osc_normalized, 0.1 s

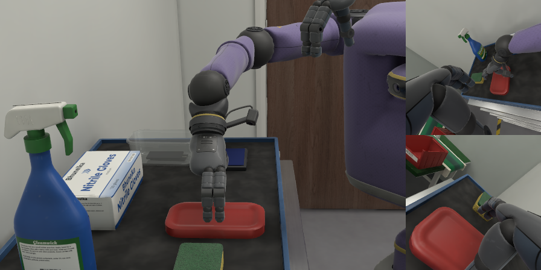R 681 -90 1001, 2 3 -100, 71 71 4, 83, tips 16 -29 93, 26 110 94, 7 110 94. L 468 -27 1249, 0 0 -100, -100 0 0, 83, tips 17 11 104, 26 -92 107, 7 -92 107. Camera 1153 491 1391, -57 -75 -34, -78 62 -5

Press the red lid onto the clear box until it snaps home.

[0.000, 0.000, 0.000, 0.000, 0.000, 0.000, -1.00, 0.000, 0.000, 0.000, 0.000, 0.000, 0.000, 0.000, 0.000, 0.000, 0.000, 0.000, 0.000, 0.000, 0.000, 0.000, -1.00, 0.000, 0.000, 0.000, 0.000, 0.000, 0.000, 0.000, 0.000, 0.000]
